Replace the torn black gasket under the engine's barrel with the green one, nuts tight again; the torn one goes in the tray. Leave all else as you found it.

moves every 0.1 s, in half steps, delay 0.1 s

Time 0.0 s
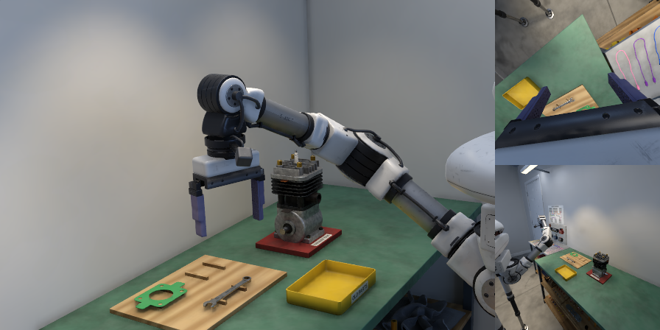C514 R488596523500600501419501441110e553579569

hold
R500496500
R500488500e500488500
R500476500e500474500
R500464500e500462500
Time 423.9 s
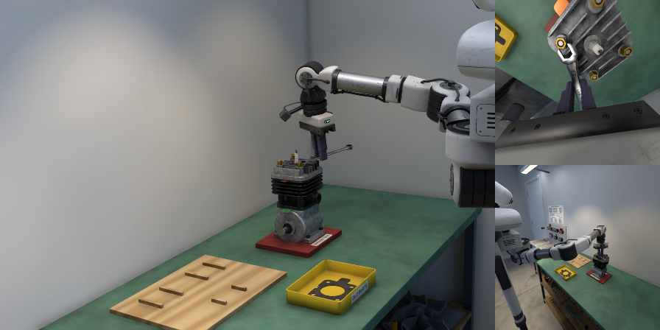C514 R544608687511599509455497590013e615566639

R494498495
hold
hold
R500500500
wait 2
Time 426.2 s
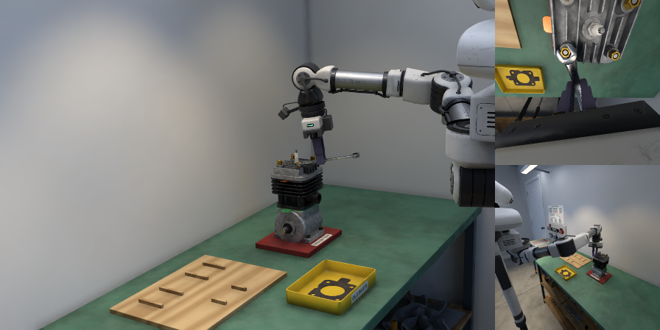C514 R543608675515599501527495596013e616560637

hold
hold
R504502498498496500500
R510502501498492500500
R518502502498492498500
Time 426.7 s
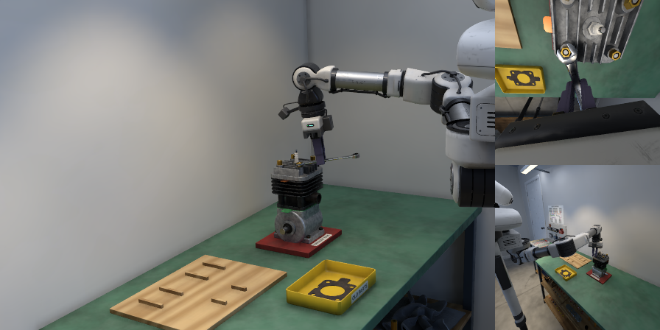C514 R544608675514599501525496597013e617560637

R522496502
R520480502500496500500
R513460511500488498500
R500448548501456494500
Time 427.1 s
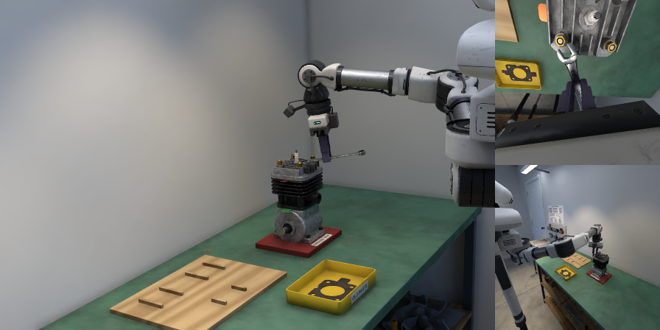C514 R548604676515599501520496598013e619559636

R486448592503424492500
R475466629505410492500
R466484645507410491500
R463498634509418491500
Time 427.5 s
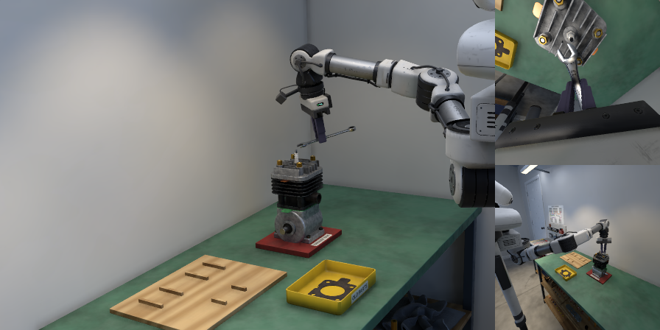C514 R544597700517598512461495592013e602558637

R461504612509426493500
R464508593510430495500
R469524563510434495500
R475536532510444495500
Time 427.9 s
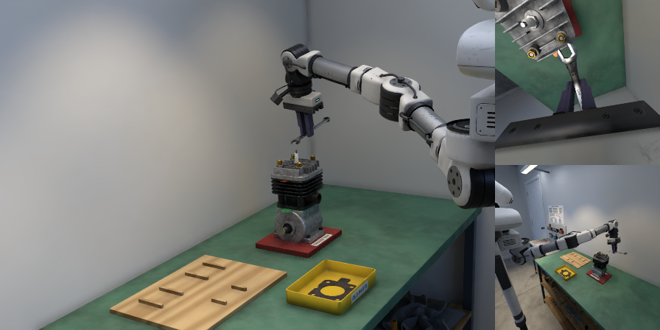C514 R536599718512596524421494561013e585563635

R487526513506468499500
R496508504502488502500
hold
hold
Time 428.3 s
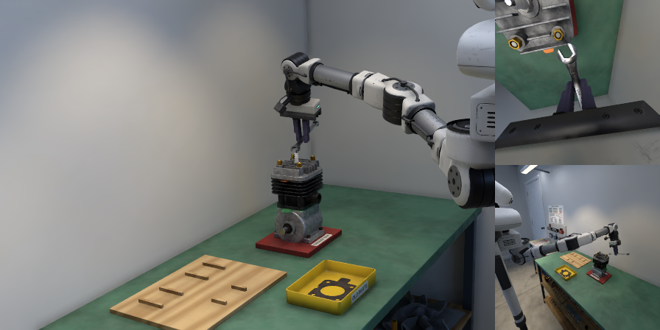C514 R535603720508596528413493548013e588564637

R492510501500492500500
R486518501500482500500
R486520497500480500500
R489512493500484500500
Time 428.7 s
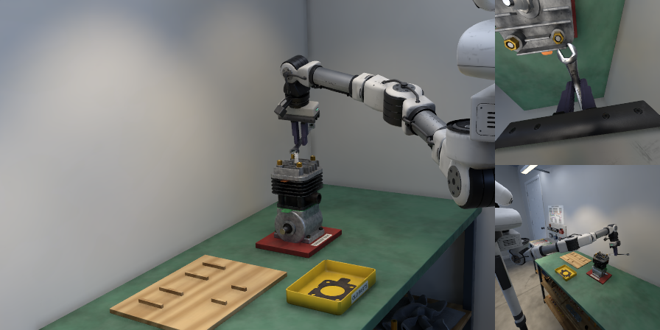C514 R532606720505596529408493539013e589566637

R495506490
R497502490
R497500490
R499500492
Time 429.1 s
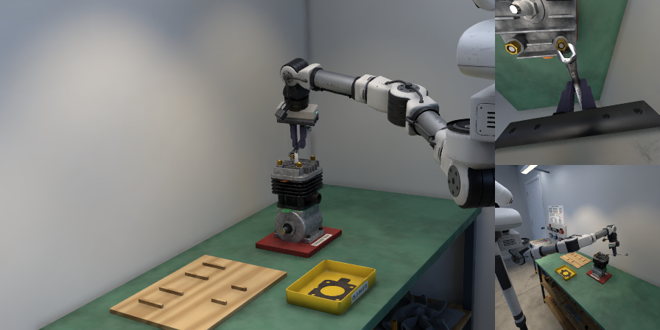C514 R532606718504596529407493536013e591566638

hold
hold
hold
R499498492
R501498486500502500500
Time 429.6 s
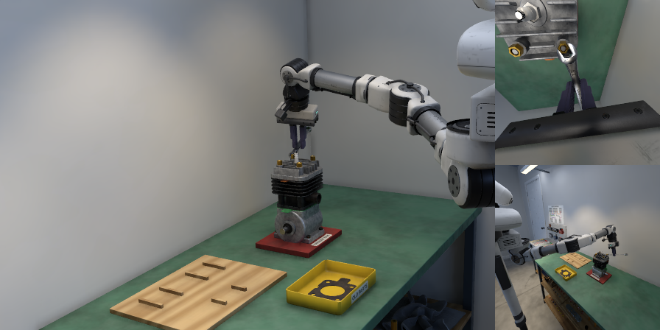C514 R532606718504596529407493536013e592565638

R505498488500514500500
R511500491500528500500
R515500491500534500500
R517500489500536500500
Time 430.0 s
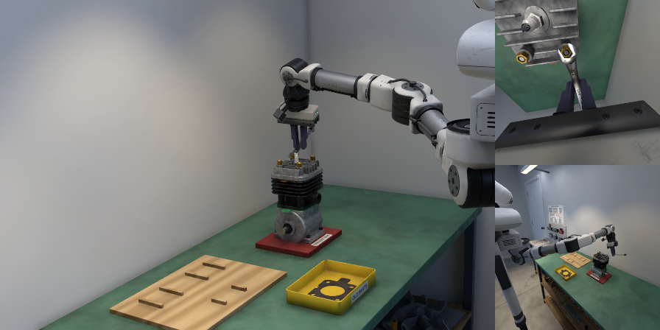C514 R533606715508596528412493548013e594565638

R517500489500538500500
R517500487500538500500
R515500485500538500500
R515500485500538500500
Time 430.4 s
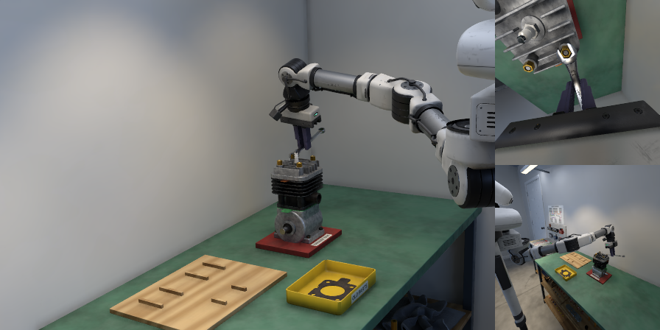C514 R536606713514596526427493568013e593564638

R515500483500538498500
R514500481500538498500
R512500481498536500500
R511500483498530500500
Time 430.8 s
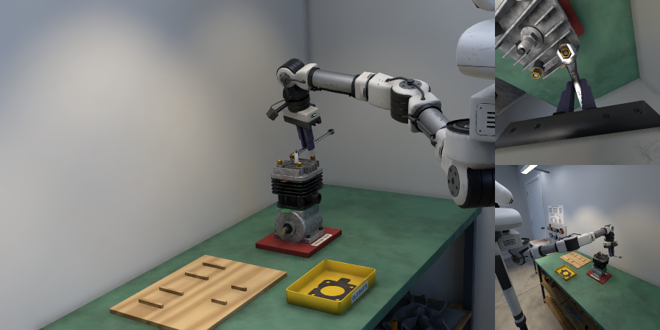C514 R539606710521595522447492584013e592563637

R507500487498520500500
hold
hold
hold
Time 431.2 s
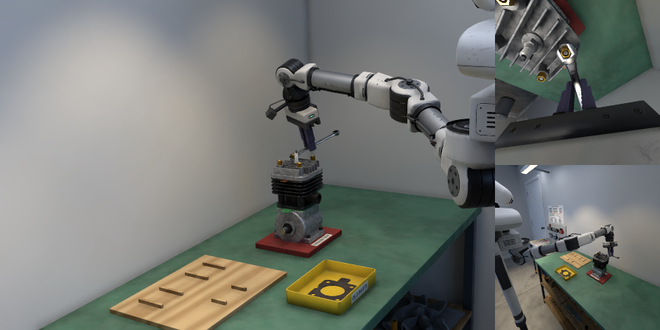C514 R539606709523595520455492589013e592563637

R504500502498498500500
R507500509498492500500
R513500517
R520498518
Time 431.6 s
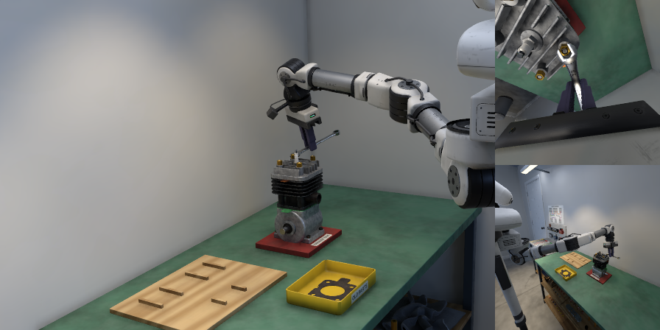C514 R541606711522596520453493588013e592564637

R526486504498506502500
R535476483496514504500
R555484457491528511500
R573500442487540515500
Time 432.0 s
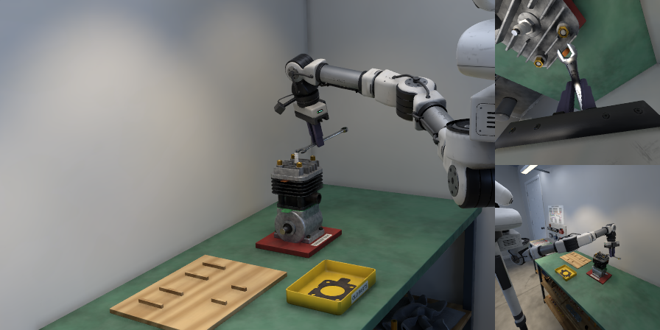C514 R548603708520597515462494592013e601562638

R568508446489538515500
R547508458493526513500
R522504476495514506500
hold
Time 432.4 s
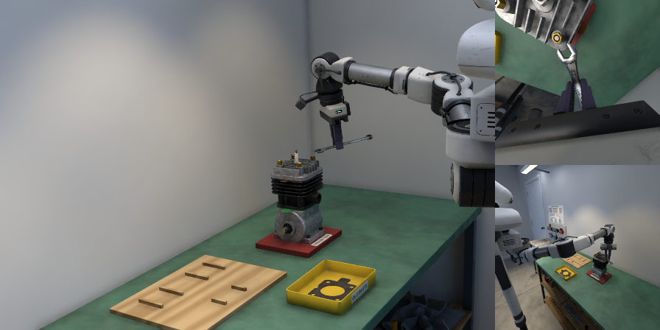C514 R559605699513599506482496598013e618562637

hold
hold
R495508506502488500500
R489518511502480500500
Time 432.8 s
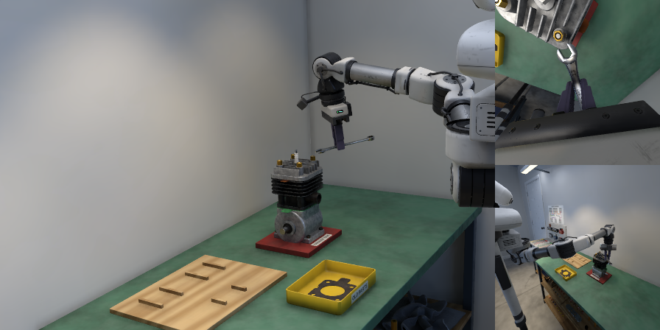C514 R559605699513599506480497598013e618562637

R487520509500480500500
R486514505500484500500
R490506499
R492502495
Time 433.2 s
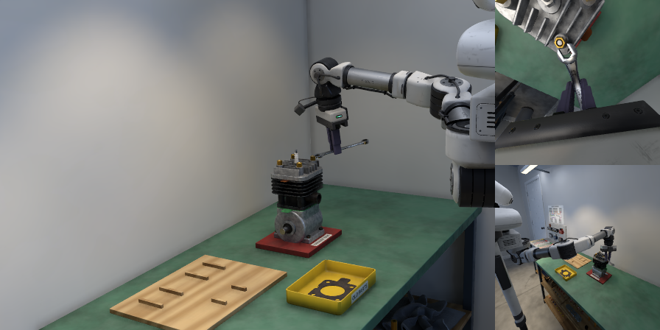C514 R556608701513599508469496595013e616564638

R492500495
R494500497
hold
hold
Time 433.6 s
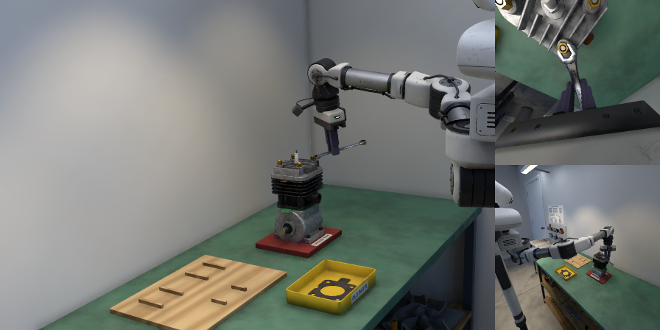C514 R555608700513599508469496595013e616564638

hold
R494498497
R491498491500502500500
R493500487500514500500
R501500484500528500500
R504500482500534500500
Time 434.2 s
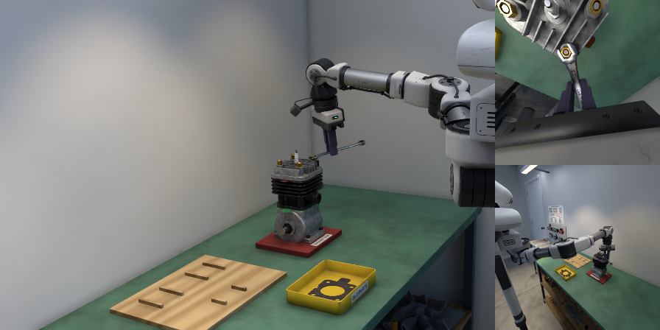C514 R554608698513599507475496597013e616563638

R502500482500534502500
R502500480498536502500
R500500480498536500500
R500500478498536500500
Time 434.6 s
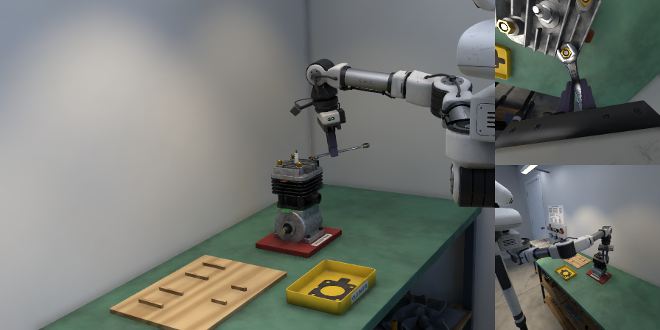C514 R554608694514599504500496600013e617563638

R498500478500538500500
R496498478500538500500
R496498478498536500500
R494500478498534500500
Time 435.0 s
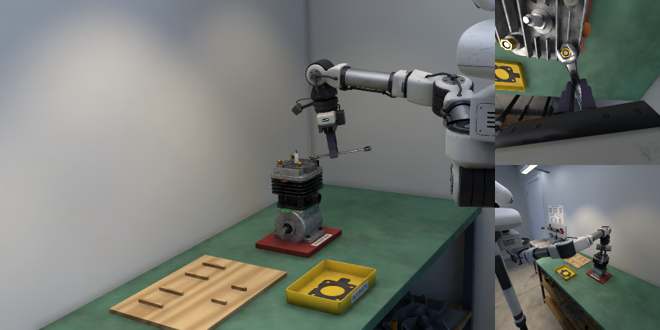C514 R554608690515599501526496597013e618562637

R494500480498530500500
R497500486498518500500
hold
hold
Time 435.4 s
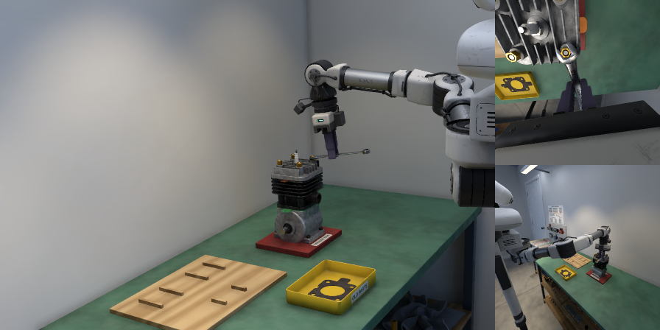C514 R553608688514599498541496591013e618562637

R504498498500498500500
R510498501500492500500
R520498500
R524496500
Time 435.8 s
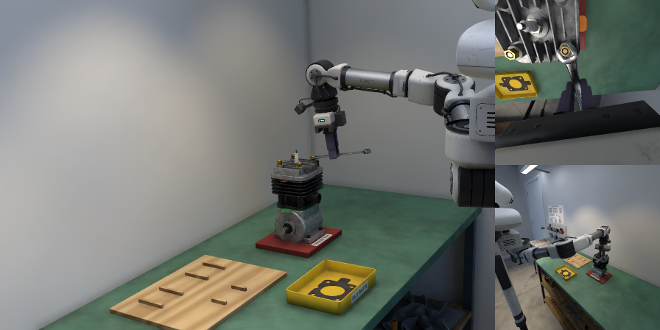C514 R555608688514599499538496593013e620562637

R518480498498500500500
R503462492498510500500
R471452470500540500500
R433452445500572498500
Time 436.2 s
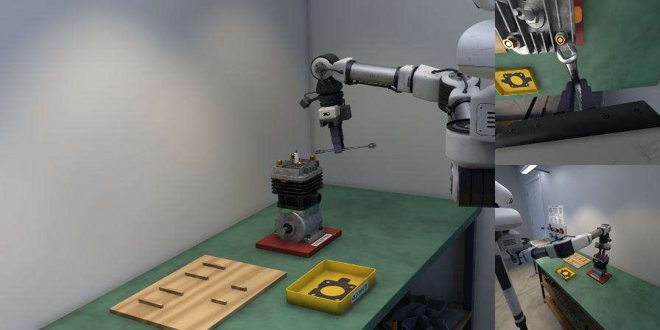C514 R555602685514599496549497587013e620558636

R396468429500588498500
R371490425500590500500
R364506429500592500500
R375514442500590500500
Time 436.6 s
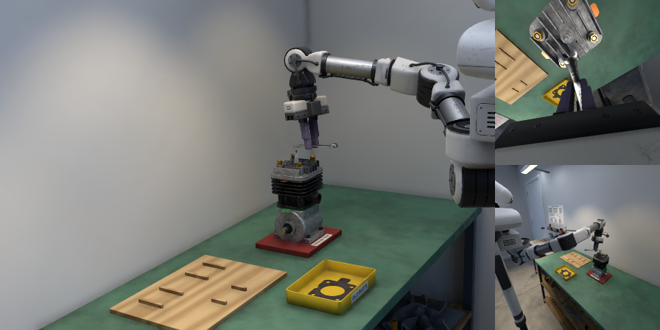C514 R530598671510599489592495540013e603555636

R411530463500578500500e448516500
R453540486500560500500
R484530499500536502500
hold
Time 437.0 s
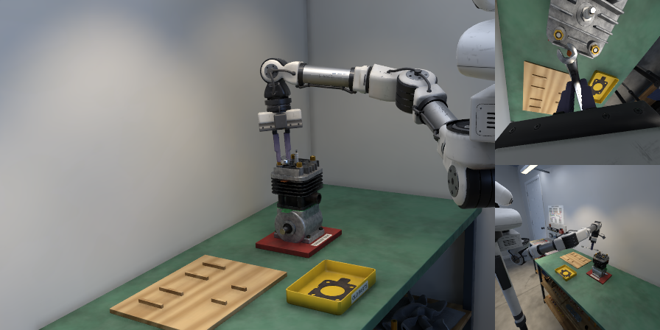C514 R517605666504599486600495497013e596558636

R500500500500502500500
hold
hold
hold
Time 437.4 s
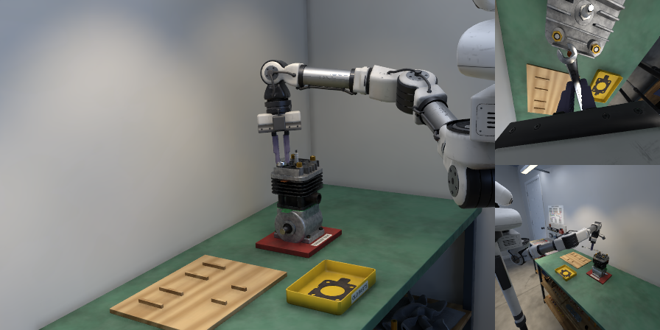C514 R517605666504599486600495496013e596558636

hold
R502508502500496500500
R502518506500492500500
R503520508500492500500
R501514510500494500500
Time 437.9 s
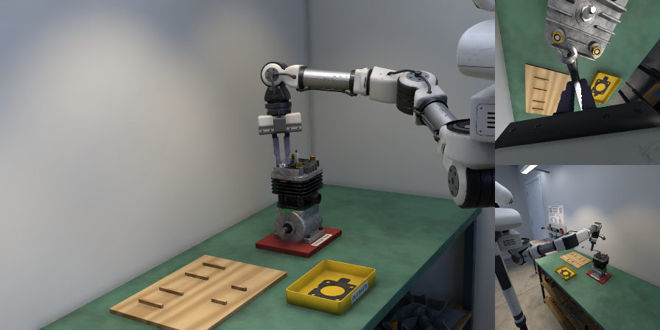C514 R518607667505599486600495499013e596559637

R499506510
R497500510
R497498510
R499500508
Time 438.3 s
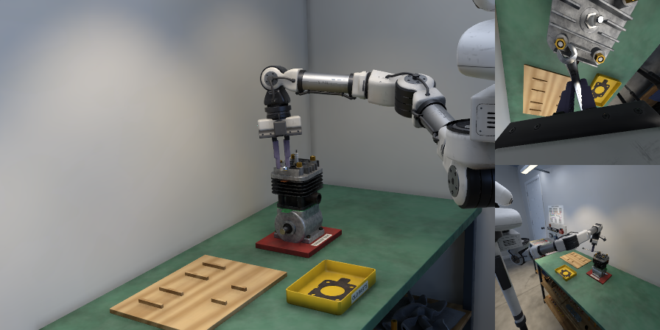C514 R517608669505599486600495501013e594560637

hold
hold
hold
R499498506
R495498512500504500500
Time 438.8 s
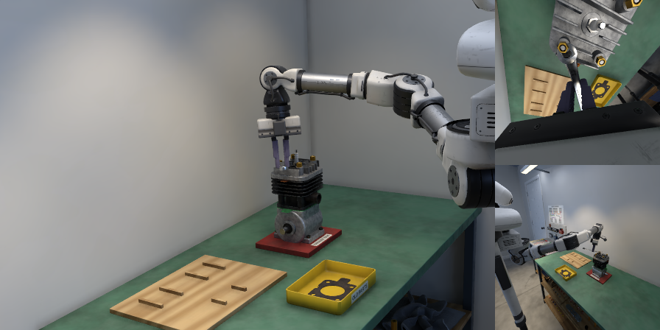C514 R517609670505599487600495501013e594560637

R489500511500516500500
R484500505500528500500
R482500502500534500500
R482500504500534500500
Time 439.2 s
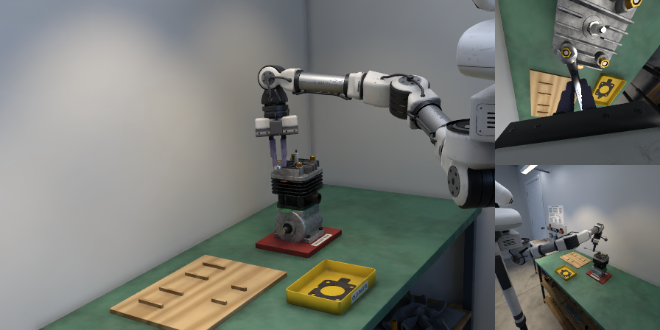C514 R514609671503599486599495488013e591561636

R482500504500536502500
R480500506500536502500
R481500508500538500500
R481500510502538500500
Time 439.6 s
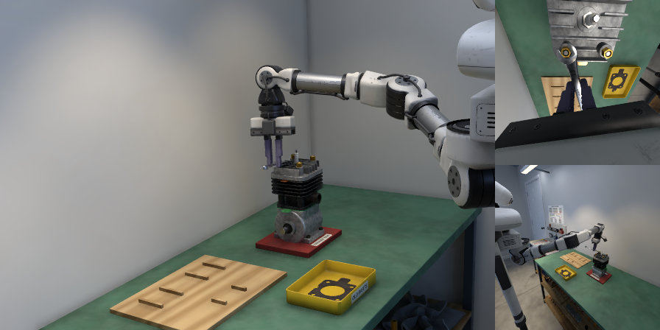C514 R511609672499599486593496463013e589561636

R481500510502536500500
R481500512500536500500
R483500511500534500500
R485500511502530502500
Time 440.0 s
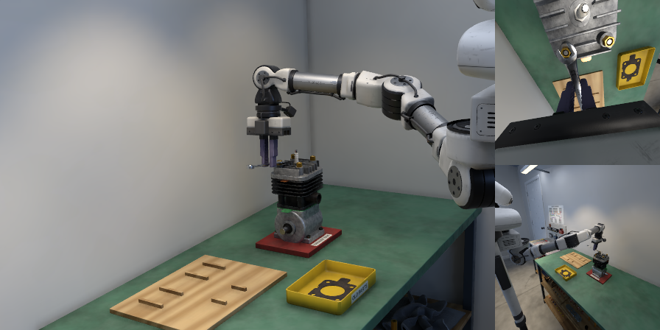C514 R507609674496599486581495441013e586561635

R489500507502518502500
hold
hold
R498500496500496500500
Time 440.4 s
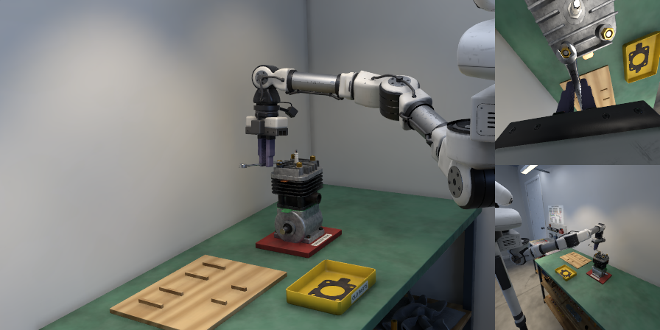C514 R506609675495599487574495433013e586561635

R499500488500492500500
R496500478500492500500
R494492474500494500500
R498466480500490500500
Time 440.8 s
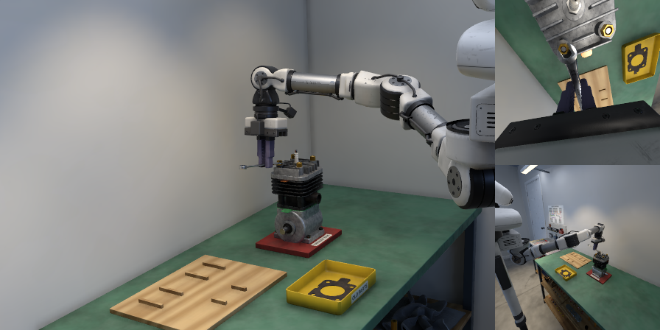C514 R506609672495599487577495436013e586560635

R502442480502478500500
R499448446502458500500
R492468406502440500500
R488488385502432500500
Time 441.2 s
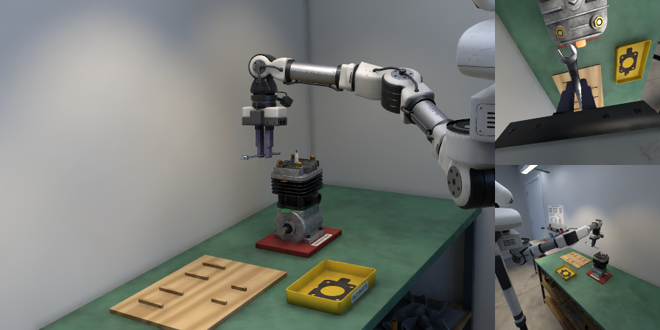C514 R505599663498599488589496455013e588554633

R486496379502430500500
R484502379502430502500
R482504383502430502500
R483502389502430502500
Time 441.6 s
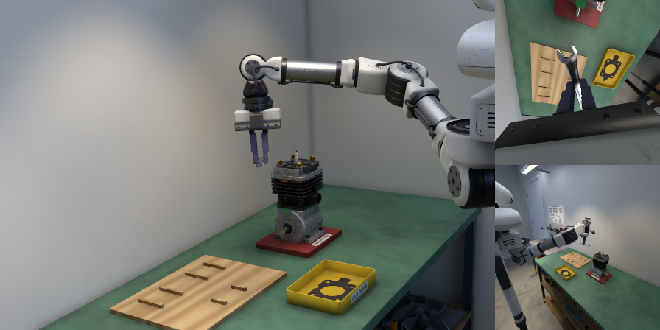C514 R502599638503600491600497505013e588552632

R481500393502430500500
R479502399500430502500
R478502402500430502500
R476502406500432502500
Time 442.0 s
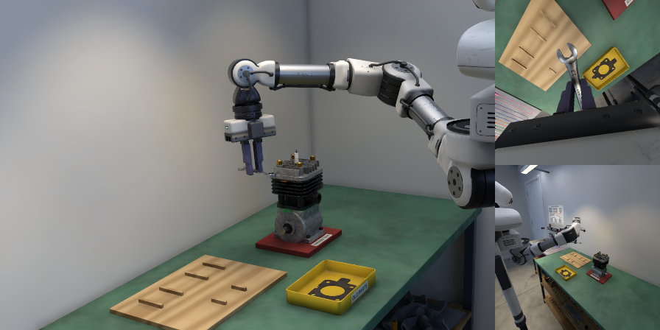C514 R497599616506600495584498554013e581552630

R472502410500432504500
R471508420500432504500
R472518430500430504500
R473532444500430502500
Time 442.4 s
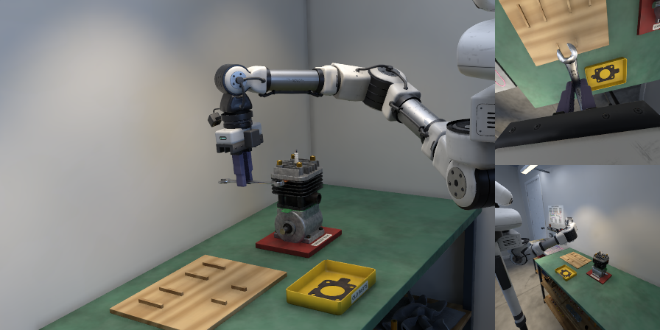C514 R491600597506600499547498588013e571555627

R475546460500432504500
R476562476498432504500
R477578490498430504500
R480594504498430502500
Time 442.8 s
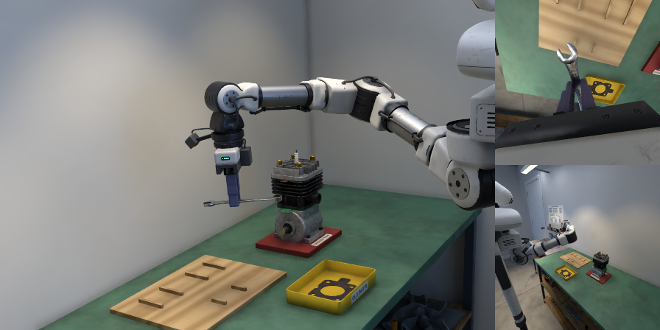C514 R486611590504600501498500600013e564564628

R481608516498432502500
R482618526498432504500
R480626528498430504500
R476628528498430504500
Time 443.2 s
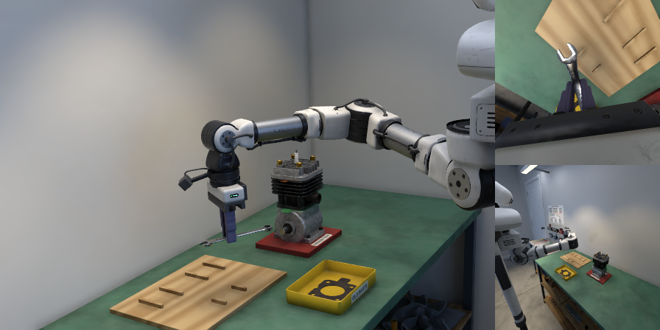C514 R482635593502600501449500586013e563579630

R476624524498434502500
R481600518498450502500
R489570509500470502500
R494544504500486502500
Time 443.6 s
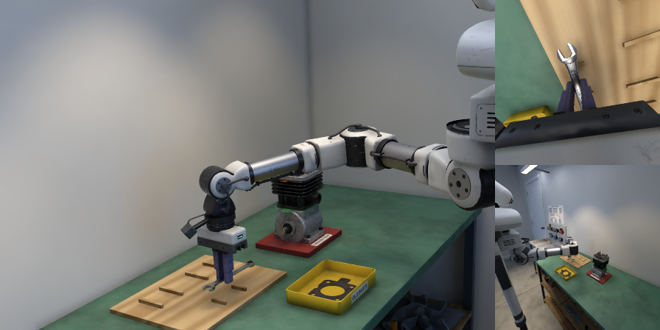C514 R478659598501600500419501558013e561590629

R498530500
R498518502
R500510500
R500504500
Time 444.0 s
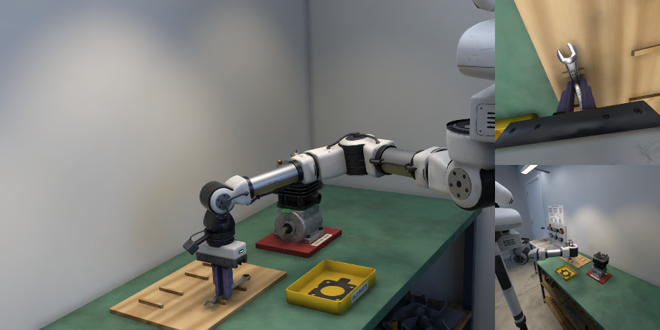C514 R477665598500600500417500555013e561593629

hold
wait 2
R500500500500500500517
hold
hold
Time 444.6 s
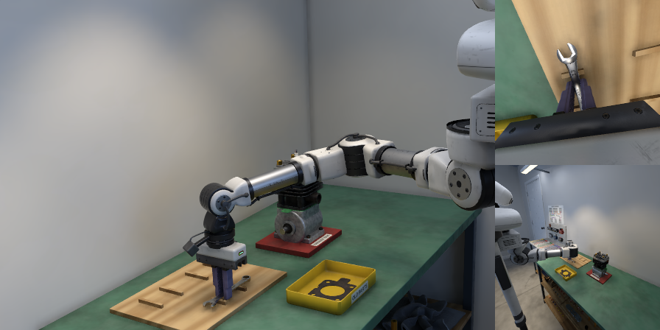C514 R477665598500600500417500555013e561593629

hold
hold
hold
R500488500
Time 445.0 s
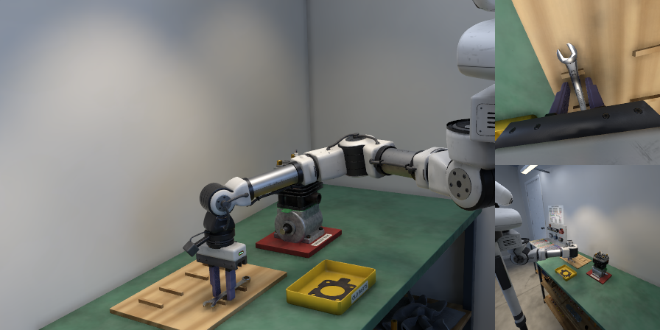C514 R477665598500600500417500555030e561593629

R500470500
R504440498500500500540
R508410497
R516392495e510450505
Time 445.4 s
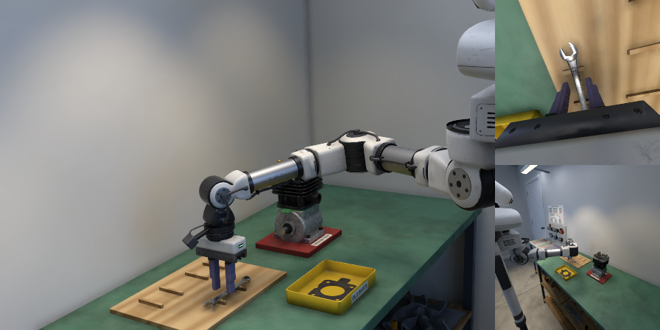C514 R478656598500600500417500555031e562587630

R525388492e517450507
R533394489500500498500e525448508
R535400487e520448504
R529420490e518458502
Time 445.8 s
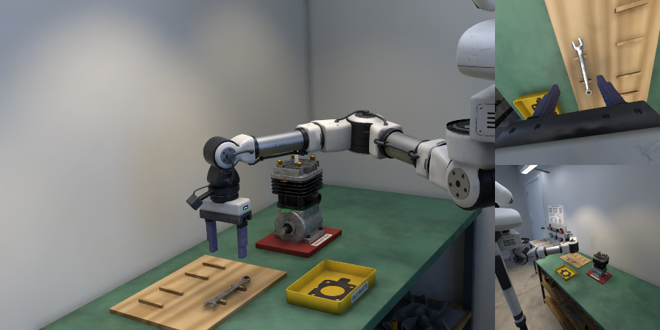C514 R483633596500600500417500555070e566576631

R520444494e512472501
R510472497e504488500
R504490498
hold
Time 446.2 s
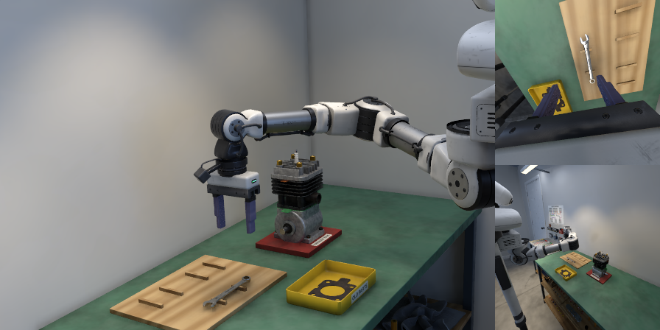C514 R487623595501600500417501555070e568572632

hold
hold
hold
hold
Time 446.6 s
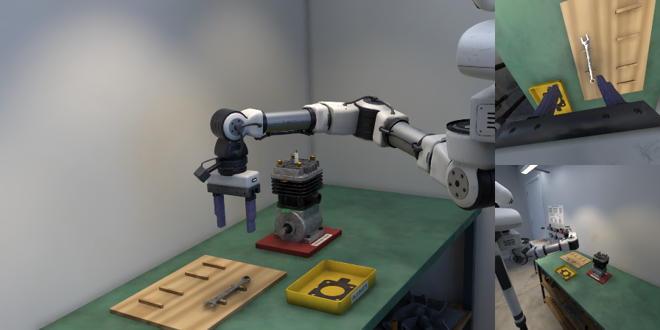C514 R487623594501600500417501555070e568572632

hold
hold
hold
hold
